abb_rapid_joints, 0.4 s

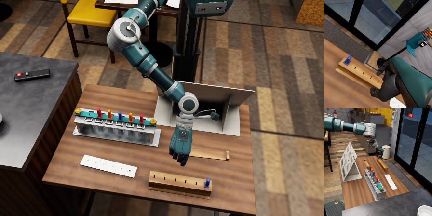R joints 82 39 -116 88 -140 55 -84, 621 -191 151, -1 0 -100, 94 -34 -1, 22, tips 15 21 124, 15 73 125, 7 43 74, -10 41 66, -22 40 59. Torso joints 883. Base. Camera 1171 -408 1099, -64 14 -75, 18 98 4
MoveAbsJ [82.3,39.2,-116.5,87.6,-139.7,54.7,-83.9], vmax, fine, tool0;
g_MoveTo 21.9;
Set_thumb [15.2,21.1,124.5];
Set_index [15.2,72.7,125.4];
Set_middle [6.6,43.3,73.8];
Set_ring [-9.6,40.7,65.7];
Set_little [-21.7,39.6,59.2];
Set_torso [883.1];
Set_base [0.0,0.0,0.0];

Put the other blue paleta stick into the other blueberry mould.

MoveAbsJ [77.8,21.1,-114.3,63.7,-132.4,51.1,-89.6], vmax, fine, tool0;
g_MoveTo 21.8;
Set_thumb [14.8,20.7,123.7];
Set_index [15.2,72.9,125.2];
Set_middle [6.6,43.5,73.6];
Set_ring [-9.6,40.8,65.3];
Set_little [-21.5,39.6,59.3];
Set_torso [881.7];
